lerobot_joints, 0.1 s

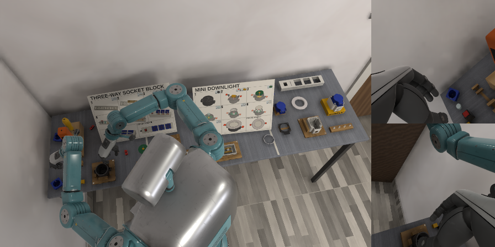R joints 88 28 -84 100 93 -57 -17, 448 1 215, 0 0 -100, 8 100 0, 22, tips 15 21 124, 15 73 126, 7 43 74. L joints 69 11 -51 78 13 -115 85, 598 156 214, 0 0 -100, -63 -78 0, 34, tips 15 -22 125, 21 -71 125, 4 -72 125. Torso joints 319. Base. Camera -211 182 1498, 34 -36 -87, -78 -63 -4
{"right_j1.pos": 87.9, "right_j2.pos": 28.2, "right_j3.pos": -84.1, "right_j4.pos": 100.0, "right_j5.pos": 92.8, "right_j6.pos": -57.2, "right_j7.pos": -16.8, "right_grip.pos": 23, "right_thumb_x.pos": 15.1, "right_thumb_y.pos": 20.8, "right_thumb_z.pos": 124.1, "right_index_x.pos": 14.9, "right_index_y.pos": 73.1, "right_index_z.pos": 125.9, "right_middle_x.pos": 6.6, "right_middle_y.pos": 43.2, "right_middle_z.pos": 74.1, "left_j1.pos": 69.3, "left_j2.pos": 10.6, "left_j3.pos": -51.2, "left_j4.pos": 78.5, "left_j5.pos": 13.3, "left_j6.pos": -115.0, "left_j7.pos": 84.6, "left_grip.pos": 36, "left_thumb_x.pos": 15.1, "left_thumb_y.pos": -22.1, "left_thumb_z.pos": 124.6, "left_index_x.pos": 21.2, "left_index_y.pos": -71.1, "left_index_z.pos": 125.4, "left_middle_x.pos": 4.3, "left_middle_y.pos": -71.7, "left_middle_z.pos": 125.4, "t1.pos": 319.1, "forward.pos": 0.0, "left.pos": 0.0, "turn_left.pos": 0.0}

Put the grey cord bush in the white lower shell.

{"right_j1.pos": 87.6, "right_j2.pos": 28.3, "right_j3.pos": -84.4, "right_j4.pos": 99.3, "right_j5.pos": 91.4, "right_j6.pos": -56.4, "right_j7.pos": -15.2, "right_grip.pos": 23, "right_thumb_x.pos": 15.0, "right_thumb_y.pos": 19.9, "right_thumb_z.pos": 124.1, "right_index_x.pos": 14.9, "right_index_y.pos": 74.1, "right_index_z.pos": 125.4, "right_middle_x.pos": 6.6, "right_middle_y.pos": 43.5, "right_middle_z.pos": 73.6, "left_j1.pos": 69.3, "left_j2.pos": 10.6, "left_j3.pos": -51.3, "left_j4.pos": 78.5, "left_j5.pos": 13.3, "left_j6.pos": -115.1, "left_j7.pos": 84.6, "left_grip.pos": 36, "left_thumb_x.pos": 15.0, "left_thumb_y.pos": -22.1, "left_thumb_z.pos": 124.6, "left_index_x.pos": 20.7, "left_index_y.pos": -71.2, "left_index_z.pos": 125.8, "left_middle_x.pos": 4.3, "left_middle_y.pos": -71.7, "left_middle_z.pos": 125.3, "t1.pos": 319.1, "forward.pos": 0.0, "left.pos": 0.0, "turn_left.pos": 0.0}
